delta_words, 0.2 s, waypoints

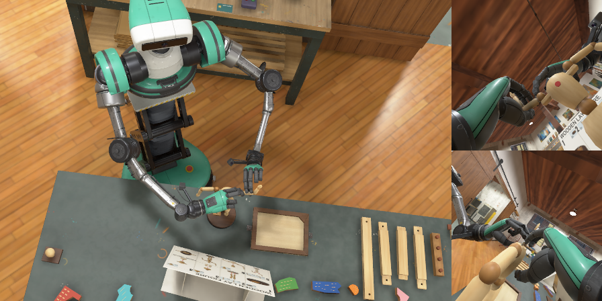R 219 1764 656, 75 61 24, 58 -79 19, 62, tips 15 8 125, 24 84 126, 7 85 125, -10 40 66, -22 39 60. L 278 1745 678, 0 0 -100, 25 97 0, 15, tips 15 -31 124, 24 -60 126, 7 -60 126, -10 -43 56, -22 -42 51. Base. Camera 2926, 9 90 44, 99 -11 0

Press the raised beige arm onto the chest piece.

R left 5 up 14 near 2 tipleft 1 close 6t500500500i499488499m500500500r500500500l500500500 L right 0 open 13t500507500i500492500m500492500r500501501l500501501 B500500500
